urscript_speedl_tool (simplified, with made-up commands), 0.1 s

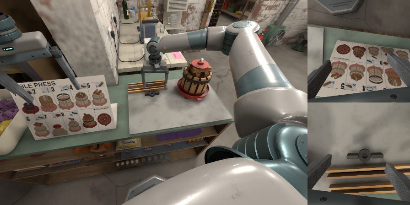R 7 511 573, 0 100 0, -100 0 4, 124. L -333 271 276, 0 100 0, -90 0 -44, 128. Base. Camera 605, 0 76 64, 100 0 0

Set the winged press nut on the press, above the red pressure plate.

right: speedl(in_tool([0.005, 0.027, 0.047, 0.03, 0.01, -0.21]), a=5)
right: rq_move(7)
left: speedl(in_tool([0.000, 0.000, 0.000, 0.00, 0.00, 0.00]), a=5)
left: rq_move(0)
set_base([0.000, 0.000, 0.00])
